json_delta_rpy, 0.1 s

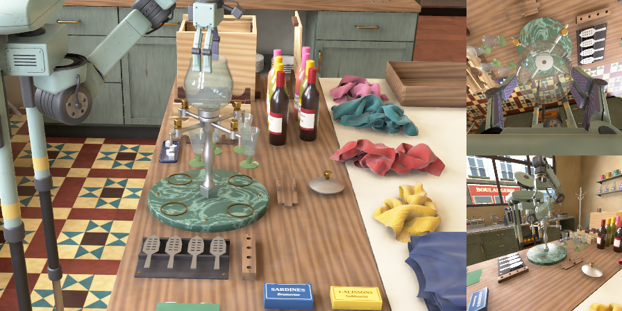R 602 -59 383, 0 0 -100, -24 -97 0, 93. Base. Camera 671 -1638 858, 0 91 -42, 100 1 2

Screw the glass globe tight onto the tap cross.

{"arm": {"rotation": {"roll": 0.0, "pitch": 0.0, "yaw": -11.9}, "grip": 0.69}}
